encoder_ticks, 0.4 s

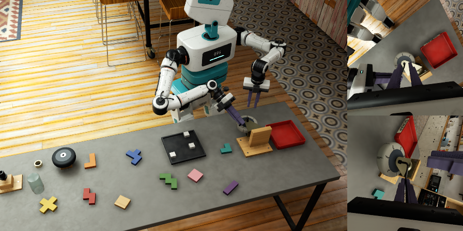R joints 67 45 -80 134 -162 77 -16, 514 -84 988, 82 25 -51, 49 15 86, 5. L joints 102 7 -81 72 -82 103 -156, 486 -1 1057, 0 0 -100, 68 73 0, 24. Torso joints 354. Base. Camera 1456 -1081 2342, -61 37 -70, 52 86 0
2816,2558,1138,3573,208,2919,1861,5,3207,2127,1122,2864,1119,3222,268,24,354,0,0,2048

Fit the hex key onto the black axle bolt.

2823,2616,1139,3547,259,2766,1778,0,3207,2126,1121,2861,1119,3222,266,24,354,0,0,2048
